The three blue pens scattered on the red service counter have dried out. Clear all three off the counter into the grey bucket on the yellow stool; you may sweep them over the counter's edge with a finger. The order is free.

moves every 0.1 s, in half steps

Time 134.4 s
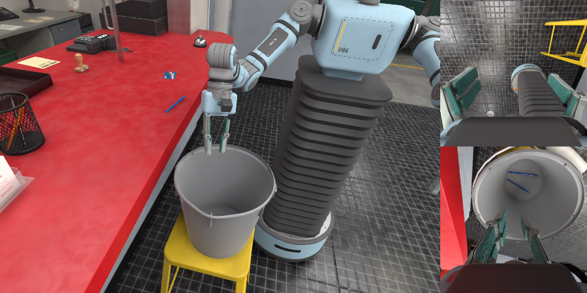C538 R503605388498595468598508519028e526582452 L648603346500600500402500522120e661564402

R448476591509522492500
R445484594512524493500
R445490597512524493500
R445494594515522493500
R445494597517522494500
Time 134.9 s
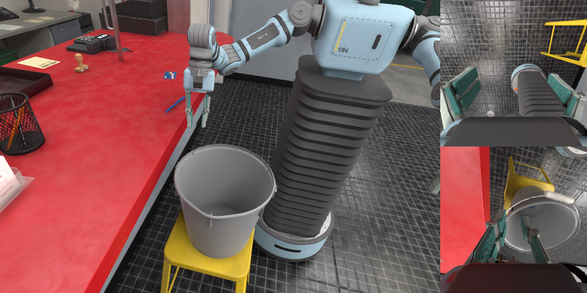C538 R489602413497597478600502498028e511577472 L648603346500600500402500522120e661564402

R445494597519522493500
R446494599520524495500
R446496599523524495500
R446498599523524495500
R446500599521524496500
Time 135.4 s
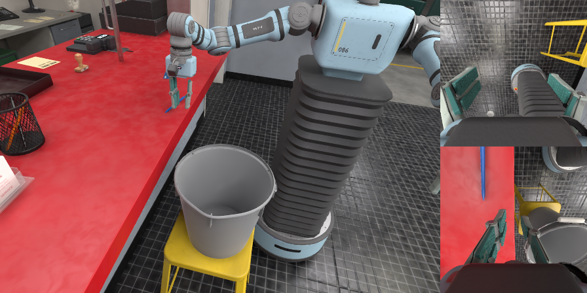C538 R474601439500600495597499476028e503566489 L648603346500600500402500522120e661564402

R447506598522524498500
R456516585521520499500
R462524572519518500500
R476524545513512502500
R487522522
